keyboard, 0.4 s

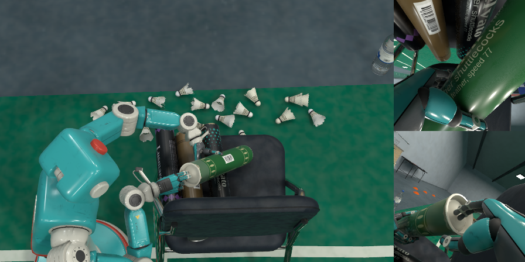R -12 1366 577, 53 70 48, 77 -63 6, 32, tips 10 9 82, 15 51 83, 4 51 83, -6 27 39, -15 27 36. L 98 1479 669, 82 -14 -56, 32 -69 65, 63, tips 9 8 81, 15 -69 82, 4 -66 83, -8 -66 81, -18 -71 66. Camera 2087, 2 88 47, 100 -2 0

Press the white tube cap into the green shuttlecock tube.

R> d6 f4 w1 i1 q2 j1 z9 thumb 0 7 1 ring 0 0 3 little 1 -1 2 L> d2 f2 w2 x12 thumb 1 1 1 index -1 0 1
